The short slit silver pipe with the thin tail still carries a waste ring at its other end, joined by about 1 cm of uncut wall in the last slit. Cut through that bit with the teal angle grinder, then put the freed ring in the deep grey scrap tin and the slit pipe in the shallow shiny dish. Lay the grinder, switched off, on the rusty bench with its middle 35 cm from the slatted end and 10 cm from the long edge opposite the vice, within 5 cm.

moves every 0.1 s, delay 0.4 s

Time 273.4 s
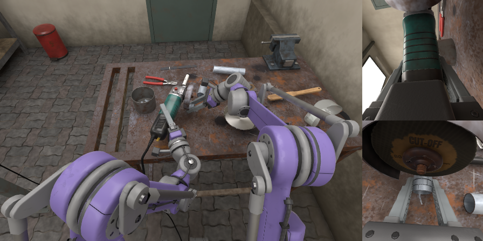C553 R507663391432572518527502596035e545572288 L480641370461497592494600500060e473566270

hold
hold
hold
hold
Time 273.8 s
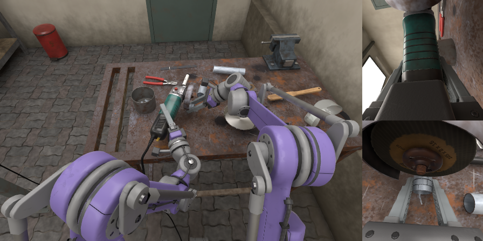C553 R507663391432572518527502596035e545572288 L480641370461497592494600500060e473566270

hold
hold
hold
hold
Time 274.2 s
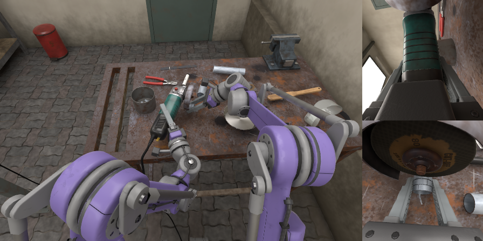C553 R507663391432572518527502596035e545572288 L480641370461497592494600500060e473566270

hold
hold
hold
hold
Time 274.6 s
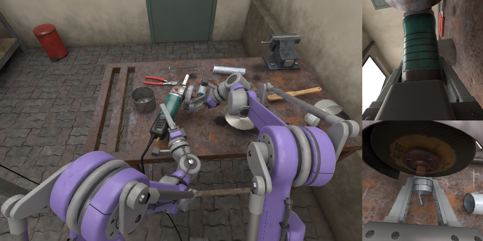C553 R507663391432572518527502596035e545572288 L480641370461497592494600500060e473566270

hold
hold
R500505500 L501498496502498498500
L502498491501496498500
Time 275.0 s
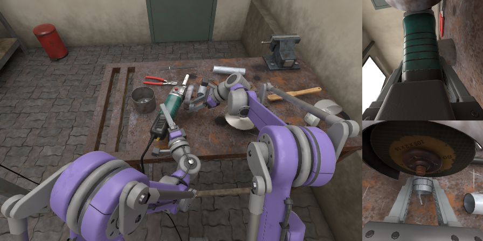C553 R507663391432572518527502596035e545572288 L480641370461497592494600500060e473566270

R500506500 L503498490501496498500
L502499491502496499500
R500506500500500499500 L501500495502497499500
L501501499
